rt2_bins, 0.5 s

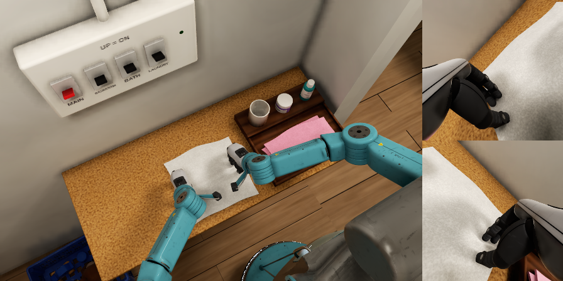R 497 67 18, 2 1 -100, 100 -2 2, 23, tips 14 16 125, 21 50 125, 4 58 125. L 501 261 18, 3 1 -100, -100 2 -3, 23, tips 14 -15 124, 21 -56 126, 4 -51 126. Base. Camera 152 341 1214, 35 -19 -92, -46 -89 0

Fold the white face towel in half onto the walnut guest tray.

0 128 128 128 128 128 128 255 131 161 115 125 108 117 129 116 122 128 128 128 128 128 128 255 131 90 115 126 151 117 129 138 122 128 128 128
